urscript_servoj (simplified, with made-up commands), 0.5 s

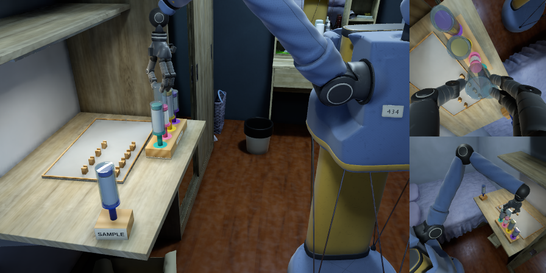R joints -14 141 -137 105 68 38 55, -146 -871 1147, 17 -6 -98, 74 67 9, 48, tips 0 -36 176, 15 34 178, -15 35 178. Torso joints 616. Base. Camera 1242 -714 1658, -88 1 -48, 3 100 -2
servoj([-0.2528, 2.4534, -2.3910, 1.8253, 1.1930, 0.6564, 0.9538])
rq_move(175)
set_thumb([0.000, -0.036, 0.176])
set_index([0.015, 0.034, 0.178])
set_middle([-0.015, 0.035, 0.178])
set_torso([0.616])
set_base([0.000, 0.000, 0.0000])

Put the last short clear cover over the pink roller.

servoj([-0.2637, 2.3800, -2.3706, 1.8730, 1.1536, 0.5628, 0.8780])
rq_move(199)
set_thumb([0.000, -0.031, 0.175])
set_index([0.015, 0.030, 0.177])
set_middle([-0.015, 0.032, 0.177])
set_base([0.000, 0.000, 0.0005])
